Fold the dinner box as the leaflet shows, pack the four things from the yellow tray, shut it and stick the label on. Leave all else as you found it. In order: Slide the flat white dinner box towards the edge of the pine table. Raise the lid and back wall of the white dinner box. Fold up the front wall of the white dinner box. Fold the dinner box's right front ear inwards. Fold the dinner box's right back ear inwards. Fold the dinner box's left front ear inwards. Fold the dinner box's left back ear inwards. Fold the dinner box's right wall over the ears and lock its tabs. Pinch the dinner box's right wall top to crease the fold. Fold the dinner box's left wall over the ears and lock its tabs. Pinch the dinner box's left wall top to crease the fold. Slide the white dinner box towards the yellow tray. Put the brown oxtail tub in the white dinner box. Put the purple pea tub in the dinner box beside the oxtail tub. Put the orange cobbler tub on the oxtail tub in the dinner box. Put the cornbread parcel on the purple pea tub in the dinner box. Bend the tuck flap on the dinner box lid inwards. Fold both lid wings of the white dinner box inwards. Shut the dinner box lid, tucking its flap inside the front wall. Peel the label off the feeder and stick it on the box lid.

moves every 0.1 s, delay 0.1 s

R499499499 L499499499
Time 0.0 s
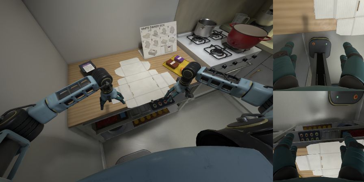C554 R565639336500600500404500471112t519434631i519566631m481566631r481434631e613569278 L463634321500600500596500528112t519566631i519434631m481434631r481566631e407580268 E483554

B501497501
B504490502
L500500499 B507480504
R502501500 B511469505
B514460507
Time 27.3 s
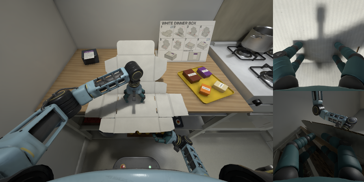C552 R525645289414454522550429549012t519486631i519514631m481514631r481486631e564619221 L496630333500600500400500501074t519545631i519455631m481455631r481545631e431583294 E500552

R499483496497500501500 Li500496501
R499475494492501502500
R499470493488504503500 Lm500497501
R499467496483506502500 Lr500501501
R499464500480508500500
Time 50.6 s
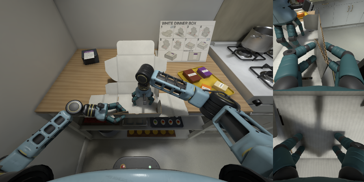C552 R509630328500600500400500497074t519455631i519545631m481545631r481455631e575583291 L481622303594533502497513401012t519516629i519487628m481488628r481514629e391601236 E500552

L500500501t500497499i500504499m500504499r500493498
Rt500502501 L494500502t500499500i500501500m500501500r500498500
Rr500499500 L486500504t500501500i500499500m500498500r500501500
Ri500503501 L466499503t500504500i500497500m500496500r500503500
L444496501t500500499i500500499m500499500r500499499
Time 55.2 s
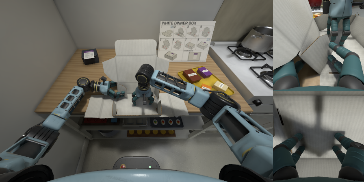C552 R508630328500600500400500497075t519455631i519546631m481545631r481455631e575583291 L478623344597525503502507400046t518531631i519469631m481470631r481532631e409603268 E500552

L508500499504502500500i500509498m500508498
Ri500501500 L506501499t500494499i500510498m500509498r500489498
Lt500494499i500510498m500508499r500490498
L502501499t500493499i500510498m500508499r500489498
Lt500493499i500511498m500509499r500489498
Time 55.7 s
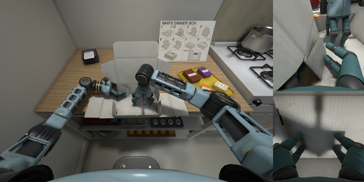C552 R508630328500600500400500497075t519455631i519546631m481545631r481455631e575583291 L481623344597525502499512401028t518523630i519479630m481482629r481521629e411603269 E500552

Lt500503501i500495502m500492502r500506502
Lt500505502i500492503r500510503
Li500490503r500512503
Ri500500501 Li500495501m500495501r500508502
Rt500502501 Li500498500
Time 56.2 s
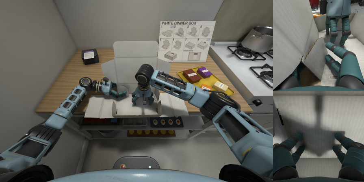C552 R508630328500600500400500497075t519455631i519546631m481545631r481455631e575583291 L481623344597525502499511401034t518524631i519474632m481477631r481527632e411603268 E500552

L500500499501499501500t500502500i500498499m500497500r500504500
L500500495501495502500m500497500r500502499
L499499491503490502500t500504500i500496499m500495500r500503499
L499499488505487502500
L499499488507486502500t500504500i500495500m500496501r500503500
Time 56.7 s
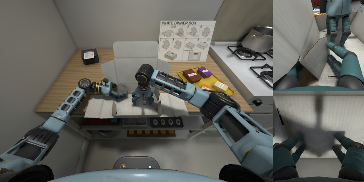C552 R508630327500600500400500497074t519455631i519546631m481545631r481455631e575583291 L480623342596527508505513401041t518527631i519471631m481473631r481532631e409604265 E500552

L499501489507487501500i500496500r500501500
L499502491506489501500t501502500m500498500r500499500
Ri500499500 L499505493504492502500t501502500
Rm500502501 L500507495502495502500t500501500r500498500
L500509497501497502500
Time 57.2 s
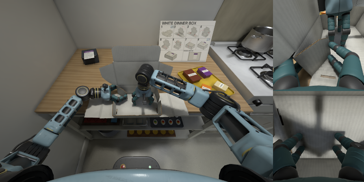C552 R508630328500600500400500497074t519455631i519546631m481545631r481455631e575583291 L480624339593528525519521404049t519531631i519466631m481469631r481532631e404606254 E500552

Rt500502500i500499501 L501508499i500502500
L501507499
L501505500i500504500
Lt500499500i500504500
Li500505500
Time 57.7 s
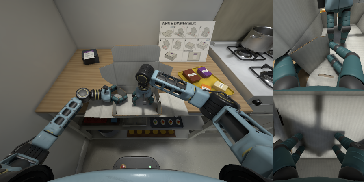C552 R508630328500600501400500497074t518455631i519546631m481545632r481455631e575583291 L480625339592528526521521405049t518532631i519466631m481469631r481531631e403607253 E500552

hold
Rm500502500 Li500505500r500501500
R501501498500501502500r500501500 Li500505500
R501477496499501508500i500498500 Li500505500
R504450493499500516500m500500499 Li500505500
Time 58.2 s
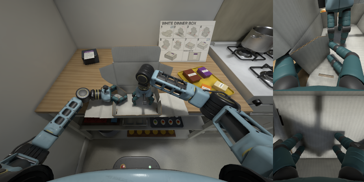C552 R509630328499600501400499497074t518455631i519545632m481546632r481455631e575583291 L480625339592528526521521404047t518531631i519468631m481469631r481531631e404607253 E500552

R512427492499499525500t501500500i500499499
R526423491499498531500t500501500m500500499r500501500 Li500504499
R546436495498496539500t500505500i500494500m500495500r500508500 Lt501499500
R565453498497495544500t500501500i500498500m500498500r500502500
R580469502497493548500t500506500i500490500m500489500r500510500
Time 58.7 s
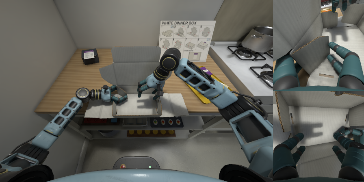C552 R516606325463593499407463495067t519459631i519542631m481544631r481459631e590581285 L480625339592528526521520404046t519531631i519469631m481469631r481531631e404607252 E500552

R588482505498493549500t500501500i500499500m500498500r500501500
R589497507499493550500m500498500
R587512508500494549500
R581530504500496548500t500499500 Lt499500500r500500501
R571543492499501545500r500499500
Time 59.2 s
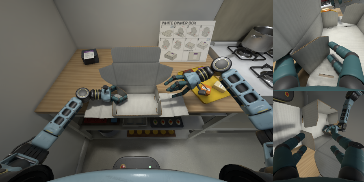C552 R546601326415552489449415490063t519461631i519539631m481540631r481461631e611585261 L479625339592528526521521404045t519531631i519469631m481469631r481531631e403607252 E500552

R553545467495508538500
R537541442491515530500 Lt500500499
R523533424487520522500 Li500503500
R515529416485522518500e506498398
R510532416484523516500e487504397
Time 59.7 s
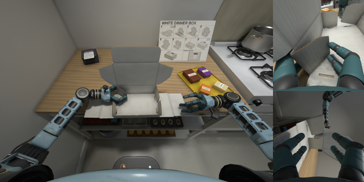C552 R563616310400509501491400501063t519460631i519540631m481540631r481460631e613592240 L479625339592529526521520404046t519531630i519469631m481469631r481531631e403607252 E500552

R508541424486523515500
R506558443490523514500 Lt500500501
R502570466494522512500
R497573491492520510500
R493563511489516507500e472530510
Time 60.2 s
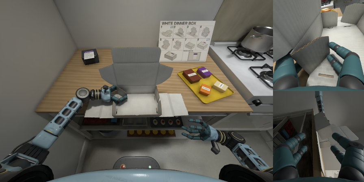C552 R566635288405492531513402514063t519460631i519540631m481540631r481460631e604597209 L480625339592529526521521404046t519531631i519469631m481469631r481530631e403607253 E500552

R492541526489511503500e485521519
R494520534494506501500e493515525 Lr500501500
R496508537505502500500e492515532
R498504535512501500500e490516535
R498503524512501500500
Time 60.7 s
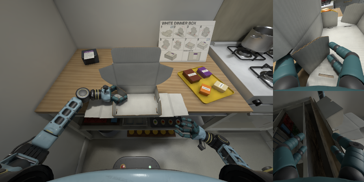C552 R563648298410489542520404518063t519460631i519540631m481540631r481460631e596606216 L480625339592529526521521404046t519531631i519469631m481469631r481531631e403607253 E500552

hold
R499500505
R500500502501500499500 Lr500501501
hold
hold
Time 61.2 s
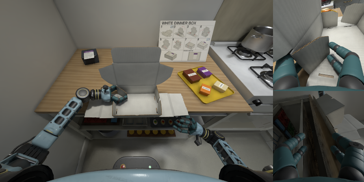C552 R563648303410485541520403510063t519460631i519540631m481540631r481460631e594610223 L480625339592528526521521404046t519531631i519469631m481469631r481531631e403607253 E500552

R500488498t500498500i500502500m500502500r500498500
R499476497t500495500i500505500m500505500r500495500
R497464496498500500500m500505500r500495500 Lr500502500
R495458496495498500500t500495500i500506500m500506500r500494500
R491453495493495500500t500496500i500505500m500506500r500495500e519479478 Li500502499
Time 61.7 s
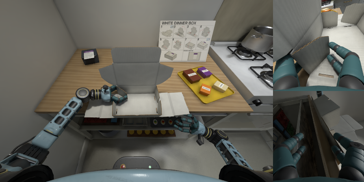C552 R563641302410487541519402511072t519456631i519544631m481543631r481456631e595608219 L480625339592528526521521404046t519531631i519469631m481469631r481531631e403607253 E500552

R487450495492493501500t500495500i500506500m500509500r500494500e518479482
R480448494491492502500i500504500m500509500r500496500e516481485 Lt500500499r500502501
R474448495489491504500t500496500i500505500m500511500r500495500e514483489
R466449496481490507500t500497500i500503500m500510499r500497500e511487493 Li500503500
R460452498472489510500m500508499e509490499
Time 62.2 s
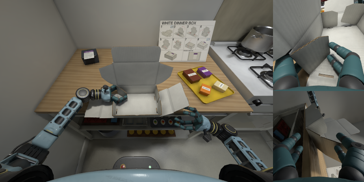C552 R556622300407490534519405525085t519450631i519551631m481551632r481449631e602600211 L480625339592528526521521404047t519531630i519468631m481469631r481531631e403607253 E500552

R456459497471490511500
R453468496475491510500m500503499 Lt500499501i500504500
R453476496483493508500
R455484497492494506500m500499500
R461495502510497500500m500497500e490515512 Lr500503501
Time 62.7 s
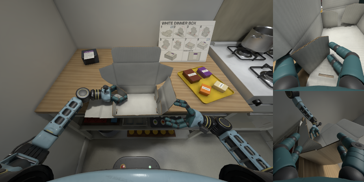C552 R539608299404488526526421556087t519448631i519552631m481558630r481449631e604597211 L480625339592528526521521404046t519531631i519468631m481469631r481531631e403607253 E500552

R466504507524500495500t500502500i500499500m500494501r500501500e484520514
R470508507524501492500t500504500i500494501m500491502r500506501
R472508505515500490500t500510501i500483501m500482503r500517501
R473508502505500489500t500519500i500469498m500468500r500531498
R473510501499500488500t500523498i500466494m500463496r500535494 Li500504499
